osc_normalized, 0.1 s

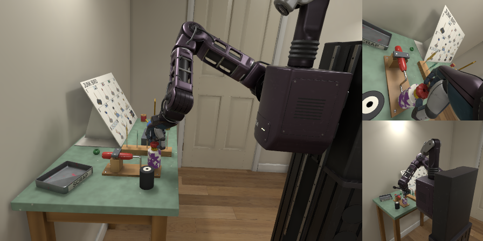R 439 -42 94, 0 1 -100, 68 -73 0, 22, tips 13 16 90, 13 63 91, 6 37 62, -8 34 55, -18 32 50. Base. Camera 338 602 400, 3 -95 -30, -100 -5 7

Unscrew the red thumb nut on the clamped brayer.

[0.000, 0.009, 0.002, 0.003, 0.000, -0.287, 0.45, 0.000, 0.000, 0.000, 0.000, 0.000, 0.000, 0.000, 0.000, 0.000, 0.000, 0.000, 0.000, 0.000, 0.000, 0.000, 0.000, 0.000, 0.000]
